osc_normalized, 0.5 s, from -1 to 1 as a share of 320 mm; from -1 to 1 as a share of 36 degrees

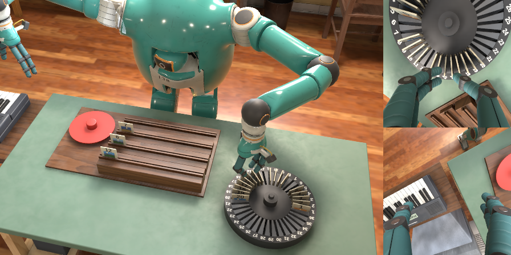R 272 -522 192, 0 0 -100, 48 88 0, 126, tips 0 -75 146, 12 74 147, -12 74 147. L 536 283 89, -3 3 -100, 69 -72 -4, 20, tips 0 20 146, 12 -18 146, -12 -18 147. Base. Camera 1322 217 1039, -70 -9 -71, -14 99 0

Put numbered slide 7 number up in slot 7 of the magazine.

[0.000, 0.000, 0.000, 0.000, 0.000, 0.000, -1.00, 0.000, 0.000, 0.000, 0.000, 0.000, 0.000, 0.000, 0.000, 0.000, -0.136, -0.377, 0.047, -0.013, -0.008, 0.323, 0.70, 0.000, 0.000, 0.000, 0.000, 0.000, 0.000, 0.000, 0.000, 0.000, 0.000, 0.000, 0.000]
